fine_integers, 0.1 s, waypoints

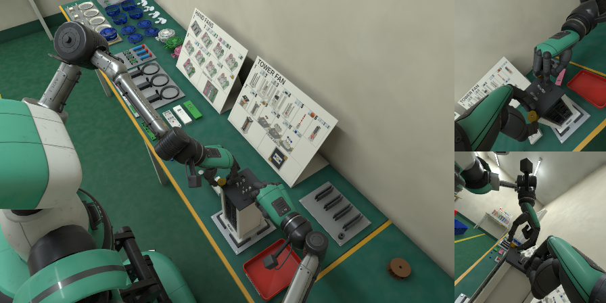R 481 -142 242, 0 71 -70, 0 70 71, 0, tips 21 44 80, 18 45 123, 6 43 75, -10 40 66, -22 39 59. L 436 -62 254, 0 -2 -100, -98 20 0, 25, tips 13 -26 124, 24 -64 125, 7 -68 125, -10 -43 56, -22 -41 51. Base. Camera 214 -475 985, 31 53 -79, 84 -55 -4
48091,-14153,24206,-33,28925,12158,0,2068,4374,8048,1760,4506,12348,593,4343,7479,-987,4018,6638,-2226,3859,5926,43635,-6171,25367,19823,-24242,227,2457,1337,-2644,12383,2393,-6428,12520,665,-6772,12506,-978,-4332,5570,-2192,-4129,5087,0,0,0

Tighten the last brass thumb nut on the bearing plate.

48172,-14314,23620,70,28896,12103,0,2102,4419,8092,2021,3384,11813,594,4344,7471,-985,4019,6628,-2225,3860,5918,43529,-6252,25179,26632,-16608,166,2540,1414,-2659,12382,2393,-6728,12520,666,-6798,12510,-978,-4232,5770,-2142,-3979,5237,-19,3,-1
